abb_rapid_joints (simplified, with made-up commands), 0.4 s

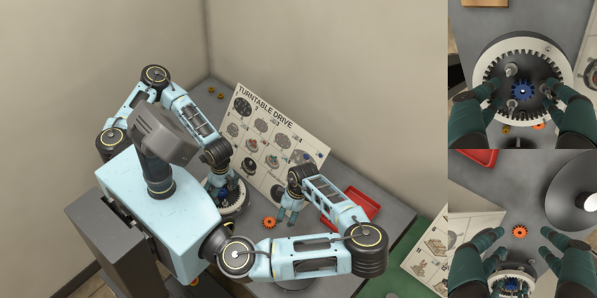R joints 107 50 -121 122 -83 64 38, 377 -148 117, -7 12 -99, -88 -47 0, 55, tips 19 -35 131, 19 36 131, -19 35 131, -19 -35 131. L joints 91 34 -109 130 78 -75 -82, 305 72 90, 0 0 -100, 100 0 0, 69, tips 19 45 132, 19 -41 132, -19 -41 132, -19 42 132. Torso joints 674. Base. Camera -205 -506 1310, 42 45 -79, 70 -71 -4
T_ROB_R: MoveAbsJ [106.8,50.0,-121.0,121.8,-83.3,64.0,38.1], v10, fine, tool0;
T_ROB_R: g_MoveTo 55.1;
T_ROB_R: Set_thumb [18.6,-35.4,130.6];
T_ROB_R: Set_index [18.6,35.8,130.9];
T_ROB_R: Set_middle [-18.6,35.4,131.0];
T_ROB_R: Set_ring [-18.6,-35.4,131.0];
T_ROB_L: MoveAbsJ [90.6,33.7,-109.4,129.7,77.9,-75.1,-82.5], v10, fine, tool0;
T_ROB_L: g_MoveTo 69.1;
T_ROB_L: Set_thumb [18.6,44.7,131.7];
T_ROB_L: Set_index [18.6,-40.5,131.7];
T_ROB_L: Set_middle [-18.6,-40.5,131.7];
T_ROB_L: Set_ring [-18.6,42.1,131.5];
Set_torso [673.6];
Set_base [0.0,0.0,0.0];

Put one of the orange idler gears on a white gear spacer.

T_ROB_R: MoveAbsJ [95.7,45.3,-121.3,118.2,-81.3,49.0,38.6], v200, fine, tool0;
T_ROB_R: g_MoveTo 55.7;
T_ROB_R: Set_thumb [18.6,-35.6,130.6];
T_ROB_R: Set_index [18.6,36.3,130.9];
T_ROB_R: Set_middle [-18.6,35.7,131.0];
T_ROB_R: Set_ring [-18.6,-35.8,131.0];
T_ROB_L: MoveAbsJ [95.8,42.4,-105.4,133.8,85.1,-78.7,-88.7], v150, fine, tool0;
T_ROB_L: g_MoveTo 77.4;
T_ROB_L: Set_thumb [18.6,46.6,130.6];
T_ROB_L: Set_index [18.6,-47.1,131.6];
T_ROB_L: Set_middle [-18.6,-47.1,131.6];
T_ROB_L: Set_ring [-18.6,46.7,131.4];
Set_torso [672.0];
Set_base [0.1,0.0,0.0];
